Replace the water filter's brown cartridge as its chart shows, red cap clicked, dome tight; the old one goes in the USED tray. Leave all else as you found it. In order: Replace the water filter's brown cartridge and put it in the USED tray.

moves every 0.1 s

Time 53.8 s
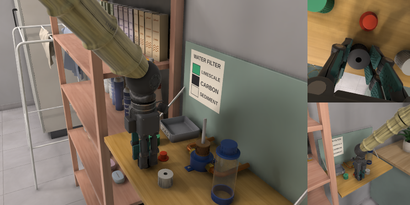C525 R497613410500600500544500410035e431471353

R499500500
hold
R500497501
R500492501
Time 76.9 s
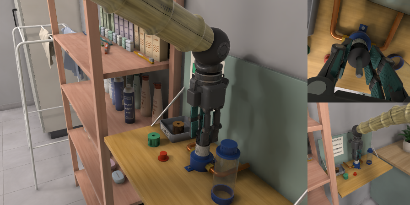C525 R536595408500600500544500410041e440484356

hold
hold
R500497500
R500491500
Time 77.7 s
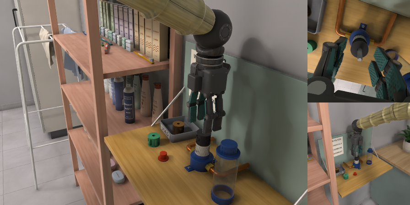C525 R535582409500600500544500410055e437479356

R480470516500500500500e485480500
R471487523e486482502
R464503528e487484508
R462519531e490489514
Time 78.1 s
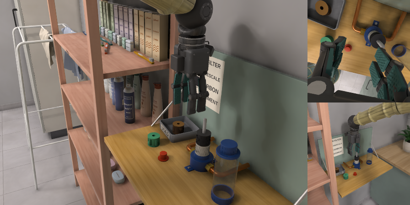C525 R524576418500600500544500410058e431471358

R463528531e494493516
R466535528e498498518
R469539525e501502519
R473541521e504506519
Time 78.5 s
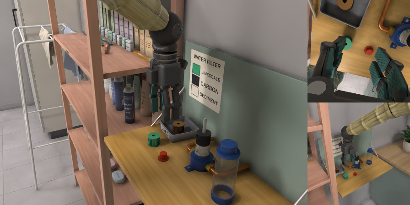C525 R510590430500600500544500410058e429470366

R478540517e506508517
R487531510e507508512
R494521505e506507507
R497510501
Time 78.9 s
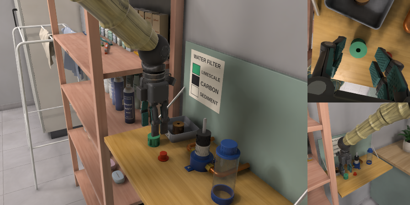C525 R504603435500600500544500410058e432473372

R499503500
hold
hold
hold
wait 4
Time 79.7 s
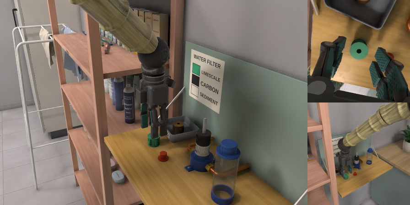C525 R503604435500600500544500410058e432473372

R500504500
R500510500
R499515500
R499517500
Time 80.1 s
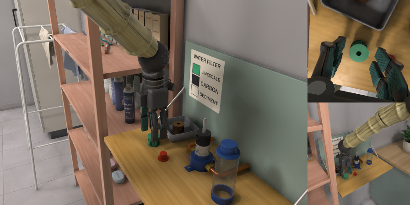C525 R503608435500600500544500410058e433475373

R499513500
R500508500500500500487
R500504500
R500502500
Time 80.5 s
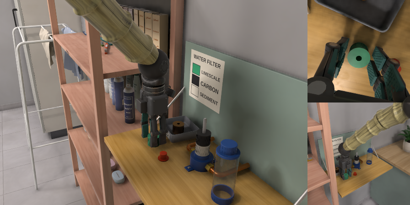C525 R503612435500600500544500410044e435477374

hold
R499500500500500500460
R499500500500500500460
R500500501500500500464
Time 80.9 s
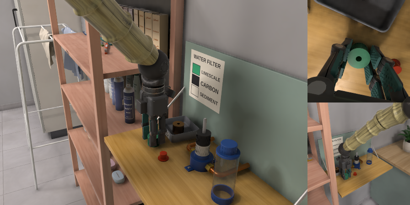C525 R503613435500600500544500410035e435477374

hold
R500496500
R499489500
R503478497
